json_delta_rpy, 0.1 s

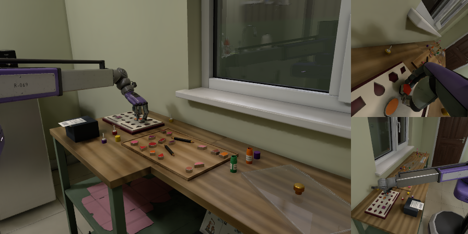R 683 435 41, -1 -3 -100, 51 -86 2, 23, tips 15 28 122, 24 67 122, 7 65 123, -8 30 75, -18 32 67. Base. Camera 307 -787 429, 40 87 -29, 90 -43 -3

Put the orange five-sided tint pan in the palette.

{"arm": {"position": {"x": 0.0, "y": -0.8, "z": -1.3}, "grip": 0.26}}
